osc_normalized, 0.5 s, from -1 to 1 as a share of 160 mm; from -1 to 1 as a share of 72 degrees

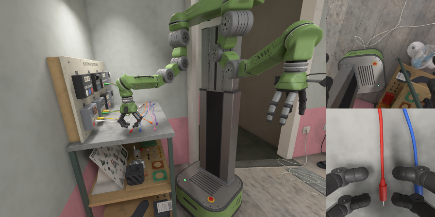R 548 -143 871, 0 0 -100, -72 69 0, 26, tips 18 -21 131, 18 21 131, -18 21 131, -18 -21 131. L 240 479 1001, 0 -1 -100, 99 -14 0, 126, tips 18 74 147, 18 -74 147, -18 -74 147, -18 74 147. Base. Camera 876 598 1199, -58 -76 -28, -78 62 -7

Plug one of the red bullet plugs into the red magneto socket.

[-0.005, 0.000, -0.140, 0.005, 0.004, 0.004, 0.58, 0.000, 0.000, 0.000, 0.000, 0.000, 0.000, 0.000, 0.000, 0.000, 0.000, 0.000, 0.000, 0.000, 0.000, 0.000, 0.000, 0.000, 0.000, -1.00, 0.000, 0.000, 0.000, 0.000, 0.000, 0.000, 0.000, 0.000, 0.000, 0.000, 0.000, 0.000, 0.000, 0.000, 0.000]
